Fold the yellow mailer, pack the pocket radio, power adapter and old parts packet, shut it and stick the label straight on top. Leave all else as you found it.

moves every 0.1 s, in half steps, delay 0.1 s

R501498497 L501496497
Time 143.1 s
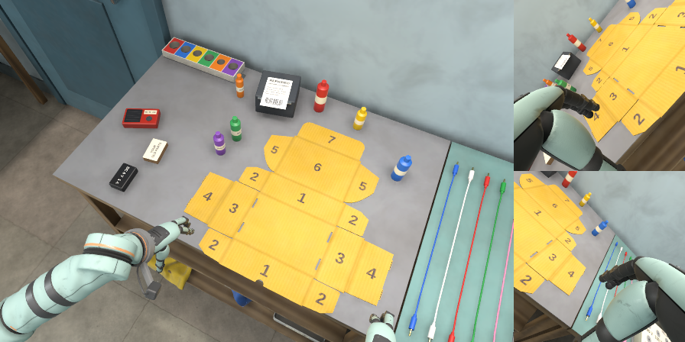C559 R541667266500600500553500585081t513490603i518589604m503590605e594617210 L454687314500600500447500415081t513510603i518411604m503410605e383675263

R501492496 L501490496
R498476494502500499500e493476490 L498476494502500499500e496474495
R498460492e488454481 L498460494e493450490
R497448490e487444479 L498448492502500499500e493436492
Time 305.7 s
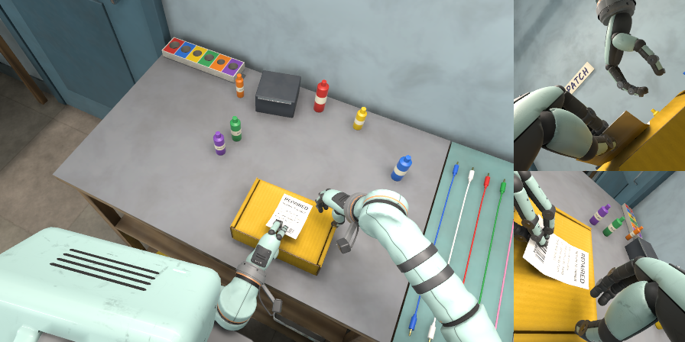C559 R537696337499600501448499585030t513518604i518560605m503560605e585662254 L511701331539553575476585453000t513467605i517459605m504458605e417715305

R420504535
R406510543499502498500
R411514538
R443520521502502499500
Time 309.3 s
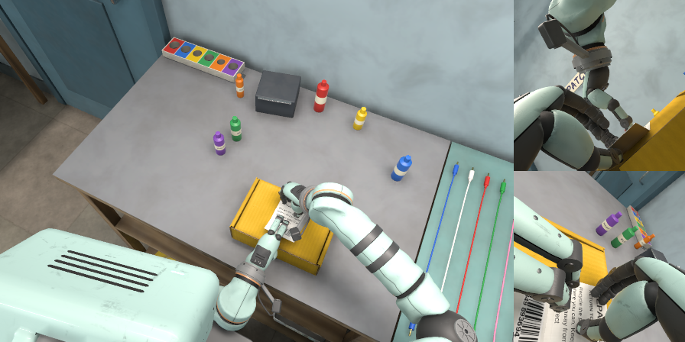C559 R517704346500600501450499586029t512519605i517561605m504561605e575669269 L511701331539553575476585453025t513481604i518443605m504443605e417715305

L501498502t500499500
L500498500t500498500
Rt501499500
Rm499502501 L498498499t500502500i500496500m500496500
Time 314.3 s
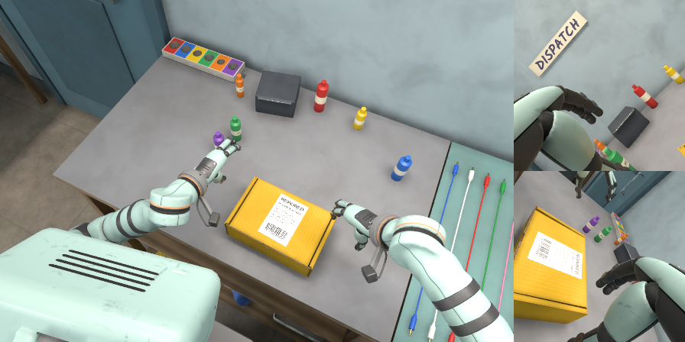C559 R546682322496600508450491586066t513500604i517578605m504578605e591651234 L481683365529581551460559430066t513500604i518422605m504422605e397705324

R508492498
hold
hold
hold
hold
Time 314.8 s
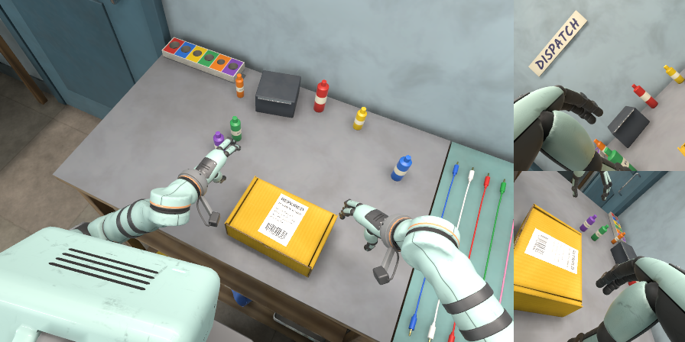C559 R548682322496600508450491586066t513500604i517578605m504578605e591650233 L481683365529581551460559430066t513500604i518422605m504422605e397705324

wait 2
R496496499
hold
R498498499
hold
R490500501t500506500i500494500m500494500
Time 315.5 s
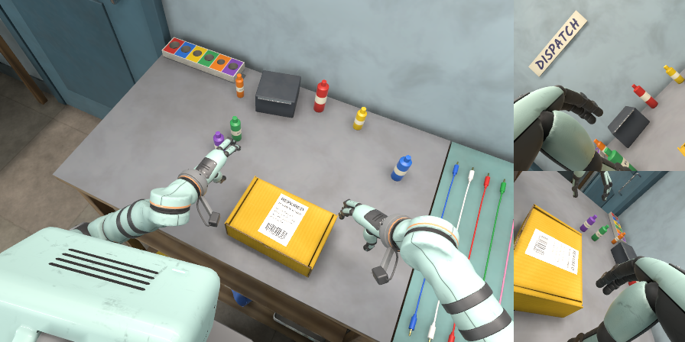C559 R547682322496600508450491586066t513500604i517578605m504578605e591651233 L481683365529581551460559430066t513500604i518422605m504422605e397705324

R474502505498502501500t500511500i500489500m500488500
R451510511498502499500t500512500i500488500m500488500
R426518517497502497500t500511500i500488500m500488500
R407524522495504497500t500510500i500495500m500495500
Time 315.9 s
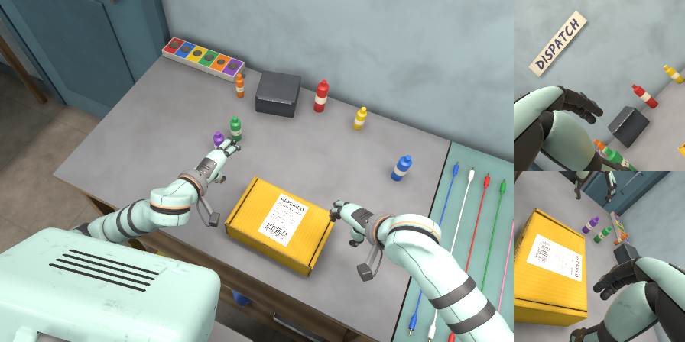C559 R538685324497600506451493587042t513511605i517566605m504566605e590653241 L481683365529581551460559430066t513500604i518422605m504422605e397705324

R395530525495506497500t500503500i500495500m500495500
R393532526495506497500t500503500i500497500
R399534524496504499500t500500499i500498500m499500500
R416536520498504499500t500505499i500496499m500499499e456542571
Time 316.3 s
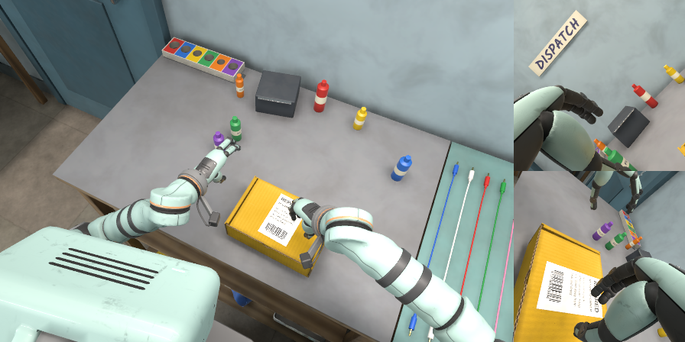C559 R515692330499600502454498589033t513516604i517561605m504562605e582660261 L480683365529581551460559430066t513500604i518422605m504422605e398705324

R441536511t500501500i500499500m499500500e463540547
R466534505500502500500t500504500i500497500m500498500e476534521
R488534501500500500500t500500501i500501501m500499501
R498532499t500503500i500498500m500499500
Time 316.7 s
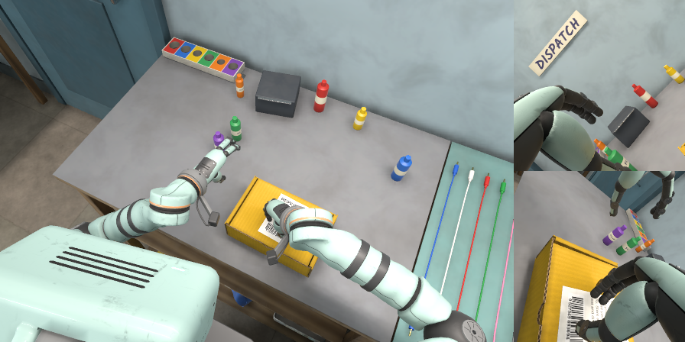C559 R507701332500600501456499590028t513519604i517559605m503561605e576668267 L480683365530581551460559430066t513500604i518422605m504422605e398705324

R499524498t500499500i500501500
R499516498
R499510498
R499506498
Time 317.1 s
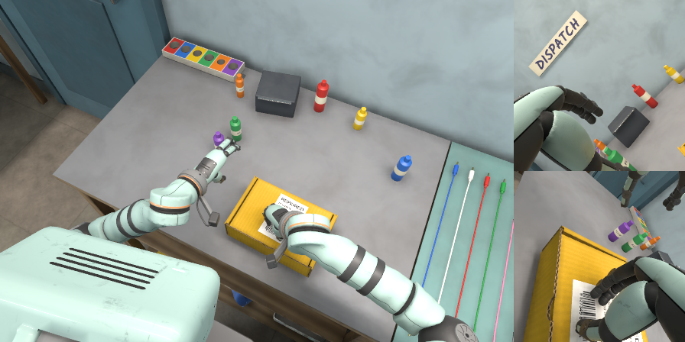C559 R507705332500600501455499590029t513518604i517559605m503560605e576670266 L480683365530581551460559430066t513500604i518422605m504422605e398705324

Ri501502500
hold
Rm500501501
hold
Rt500499501i500502501
hold
R499494498t500492501i500509501m501509502
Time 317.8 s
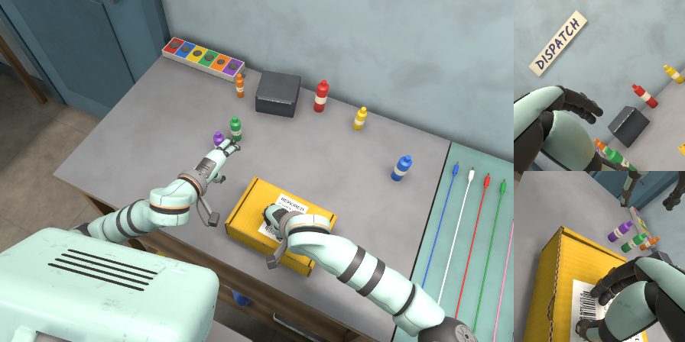C559 R507705332500600501455499590029t513518604i518560605m503560605e576671266 L480683365530581551460559430066t513500604i518422605m504422605e398705324

R499474498t500484500i500517500m501516501
R511452493t500481499i500520499m501521499
R531442486502500501500t500487499i500512499m500513499
R561442474m499505499
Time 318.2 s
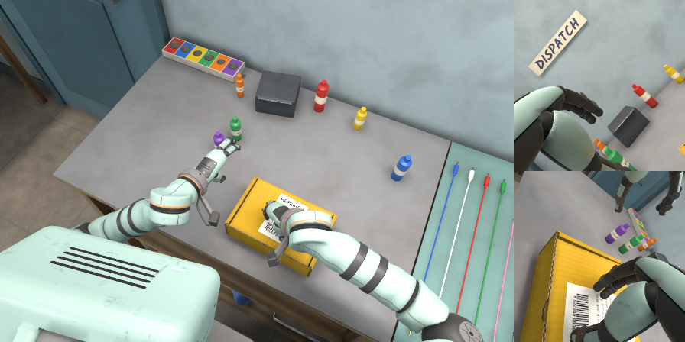C559 R509699332500600501456499590061t513503605i518577605m504577606e579665265 L480683365530581551460559430066t513500604i518422605m504422605e398705324

R592442464505500503500t500498500i500499500
R607446460507500502500i500499500
R613450458505500503500m500499500e539456387
R600458464505500503500
